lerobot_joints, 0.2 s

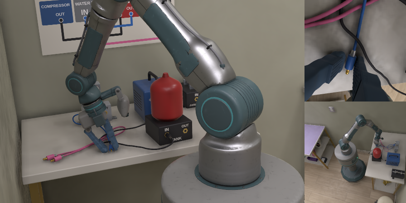R joints -55 39 110 -19 46 -122, 341 348 14, 7 -31 -95, 20 -92 32, 20. Torso joints 130. Base. Camera -913 108 606, 94 8 -33, 6 -100 -5
{"j1.pos": -55.4, "j2.pos": 38.6, "j3.pos": 109.8, "j4.pos": -19.0, "j5.pos": 46.1, "j6.pos": -122.1, "grip.pos": 22, "t1.pos": 130.4, "forward.pos": 0.0, "left.pos": 0.0, "turn_left.pos": 0.0}

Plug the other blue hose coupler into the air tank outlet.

{"j1.pos": -54.6, "j2.pos": 39.4, "j3.pos": 108.3, "j4.pos": -19.1, "j5.pos": 46.7, "j6.pos": -122.8, "grip.pos": 22, "t1.pos": 130.3, "forward.pos": 0.0, "left.pos": -0.1, "turn_left.pos": 0.0}
